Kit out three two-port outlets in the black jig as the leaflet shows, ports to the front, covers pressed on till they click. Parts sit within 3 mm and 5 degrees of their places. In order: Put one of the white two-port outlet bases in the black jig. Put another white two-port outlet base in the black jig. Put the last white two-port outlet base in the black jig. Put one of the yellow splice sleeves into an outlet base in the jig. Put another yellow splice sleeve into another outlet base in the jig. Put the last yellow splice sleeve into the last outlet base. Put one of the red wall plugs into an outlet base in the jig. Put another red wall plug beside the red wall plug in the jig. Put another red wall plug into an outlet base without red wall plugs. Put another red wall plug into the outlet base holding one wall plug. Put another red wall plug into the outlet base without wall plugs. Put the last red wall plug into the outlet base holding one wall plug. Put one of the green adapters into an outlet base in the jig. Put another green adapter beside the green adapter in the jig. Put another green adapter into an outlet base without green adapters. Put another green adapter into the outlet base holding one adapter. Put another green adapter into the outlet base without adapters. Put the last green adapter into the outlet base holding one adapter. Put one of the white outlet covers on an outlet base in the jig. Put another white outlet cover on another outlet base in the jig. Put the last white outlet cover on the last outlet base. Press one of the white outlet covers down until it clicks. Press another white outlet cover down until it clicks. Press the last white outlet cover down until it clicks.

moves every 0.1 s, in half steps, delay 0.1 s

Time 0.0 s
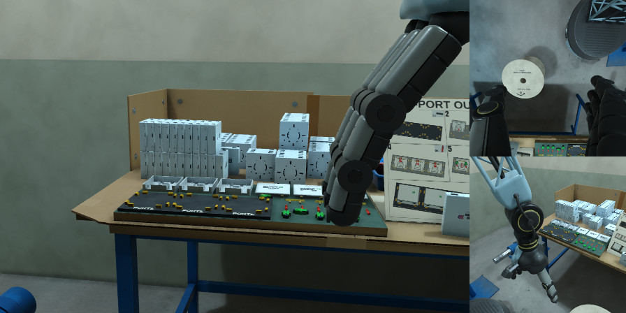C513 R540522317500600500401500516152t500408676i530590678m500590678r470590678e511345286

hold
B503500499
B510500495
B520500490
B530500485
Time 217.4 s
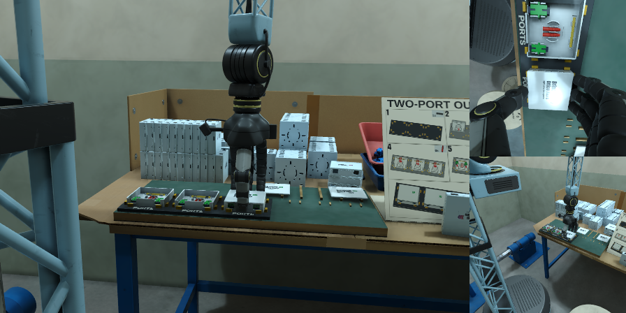C513 R506570474500600499513501599084t500449676i530556678m500556678r470556678e505385474

hold
Rt500503500i500498500m500498500r500498500
Rt500501500i500499500m500499500r500499500
Rt500499500i500501500m500501500r500501500
hold
Rt500499500i500502500m500502500r500501500
Rt500499500r500502500
Rt500496500i500504500m500504500r500504500
Rt500489500i500507500m500507500r500507500
Rt500489500i500506500m500506500
Ri500503500m500503500r500503500
Ri500499500m500499500r500500499
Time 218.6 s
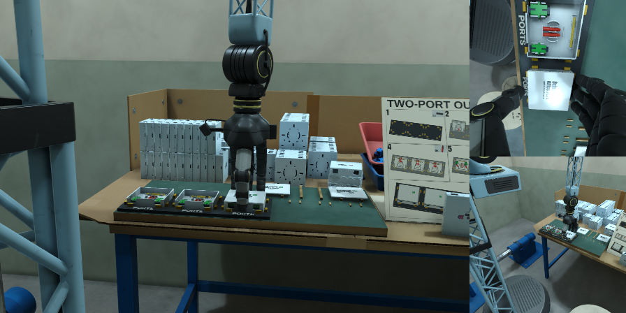C513 R506570474500600499513501599098t500441676i530562678m500562678r470562678e505385474

Ri500498500m500498500r500498500
R500498500
R500494500
R500488500
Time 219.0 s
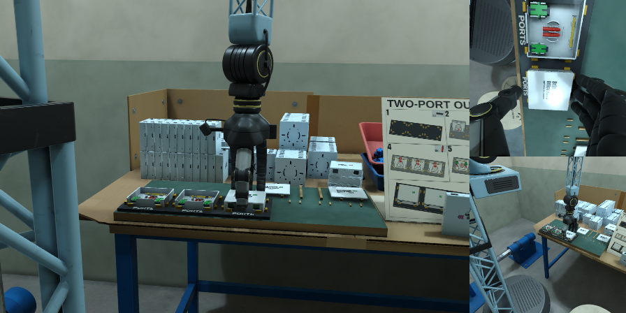C513 R506570474500600499513501599100t500438676i530561678m500561678r470561678e505385474

R500480500
R504476501
R517480505
R534486513
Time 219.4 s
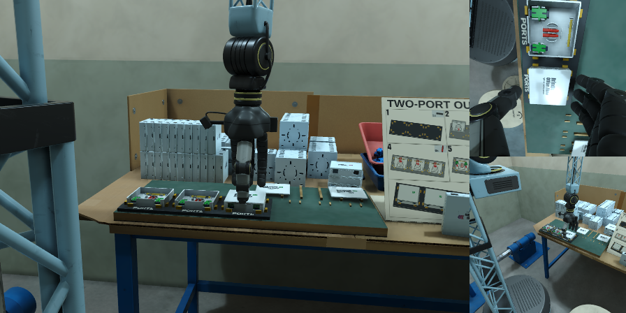C513 R506566474500600499513501599101t500437676i530561678m500561678r470561678e504382473

R557492524
R575496532
R585500536
R590500538501500499500
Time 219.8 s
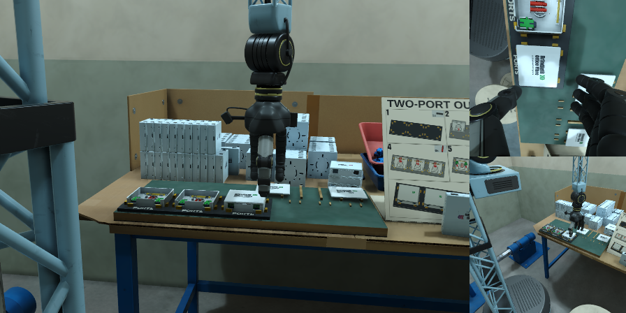C513 R519564480500600498513501599101t500437676i530561678m500561678r470561678e509380470

R592500540
R592498540503500500500
R592498540
R593500538
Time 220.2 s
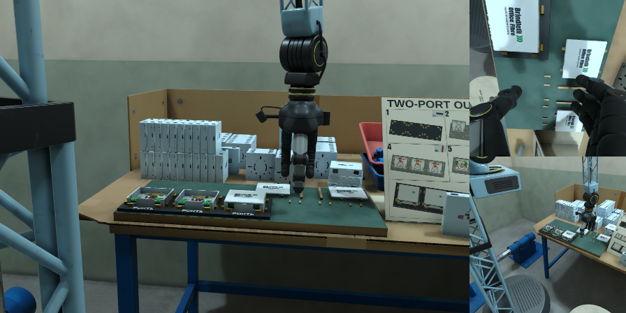C513 R539564489500600499513501599101t500437676i530561678m500561678r470561678e517383465

R592502540
R592502540
R589510537
R582518536
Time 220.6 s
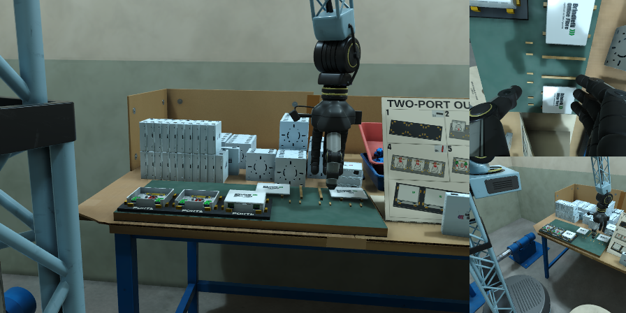C513 R559565497500600499513501599101t500437676i530561678m500561678r470561678e524390461

R564524528
R546524518503500500500
R523520511
R510512504
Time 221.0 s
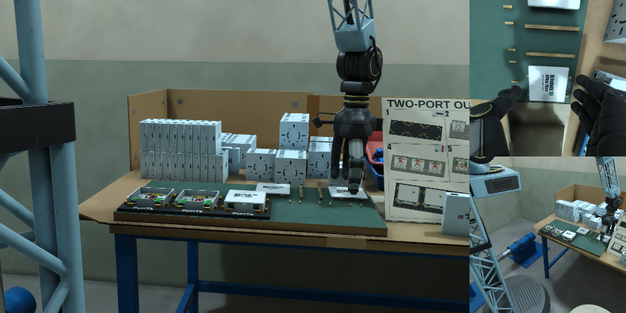C513 R572570502499600500513500599101t500437676i530561678m500561678r470561678e530401459

hold
hold
hold
R499504499
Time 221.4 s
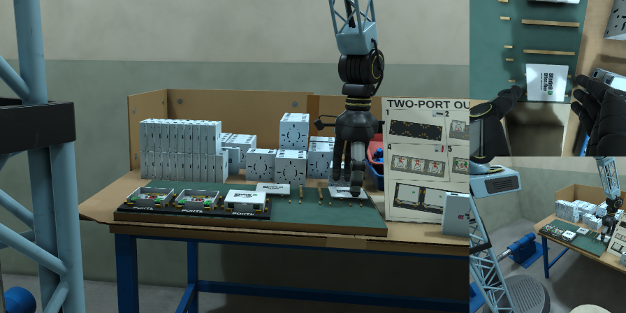C513 R572571502500600500513500599101t500437676i530561678m500561678r470561678e530403458

R497508500
R497512500
R500512500
R500510500
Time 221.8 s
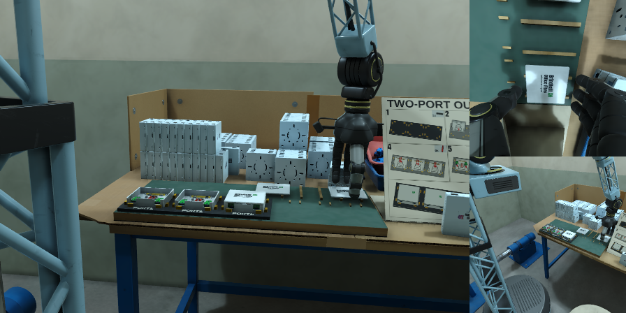C513 R572573502500600500513500599101t500437676i530561678m500561678r470561678e530405458

R500510500
R499512499
R499512499
R500508500
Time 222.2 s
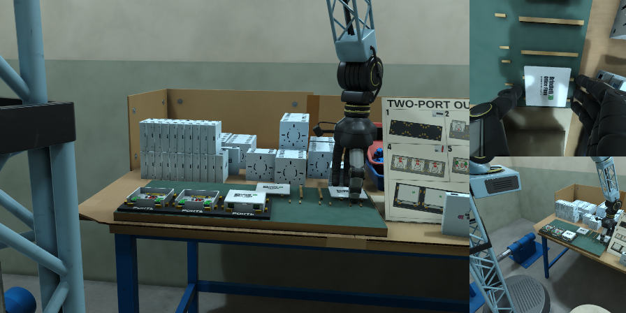C513 R572575502500600500513500599101t500437676i530561678m500561678r470561678e530407458

hold
R500500500
hold
hold
Rt500501500
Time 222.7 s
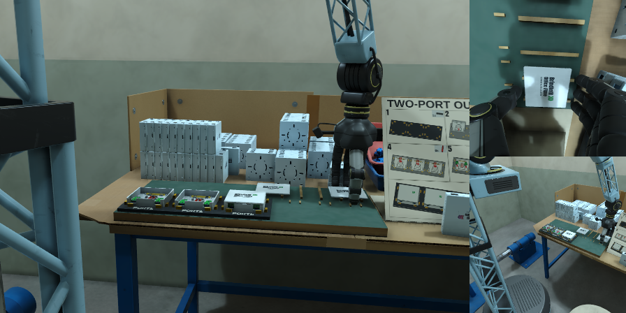C513 R572576502500600500513500599101t500437676i530561678m500561678r470561678e530408459

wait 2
Rt500503500i500497500m500497500r500497500
Rt500505500i500495500m500495500r500495500
hold
Ri500495500m500495500r500495500
Ri500501500m500495500r500501500
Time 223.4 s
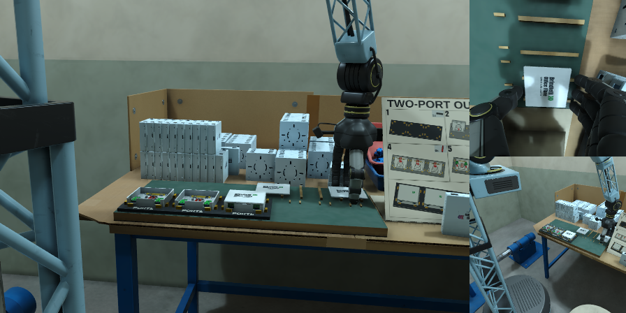C513 R572576502500600500513500599094t500440676i530558678m500557678r470557678e530408459

Rt500503500i500501500m500500499r500501500
Rt500503500
Rt500504500
Rt500504500m500500501
Rm500500501
